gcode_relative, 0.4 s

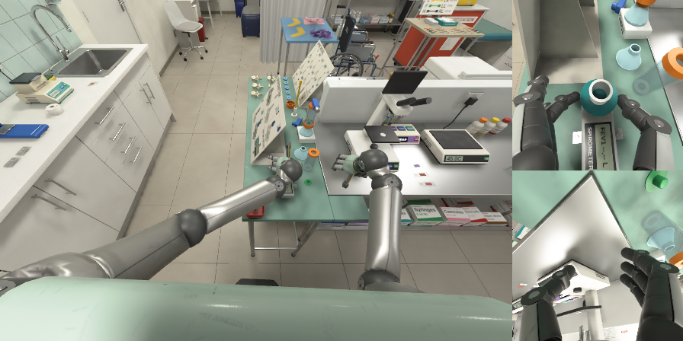R 619 -374 120, 51 -12 -85, 45 88 14, 70, tips 0 -44 145, 23 43 147, 0 43 147, -23 43 146. L 656 -113 99, 70 -6 -71, -8 -100 0, 55, tips 0 38 144, 23 -78 145, 0 -34 146, -23 -78 145. Base. Camera 128 1 760, 59 2 -81, 4 -100 0

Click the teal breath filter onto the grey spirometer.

T2 G91 G1 X-15.8 Y1.6 Z16.1 A0.0 B0.0 C0.0 S84.7
T2 M100 (thumb) 0.0 12.3 0.0
T2 M100 (index) 0.0 -20.0 -13.2
T2 M100 (middle) 0.0 -12.7 0.1
T2 M100 (ring) 0.0 -20.0 -13.2
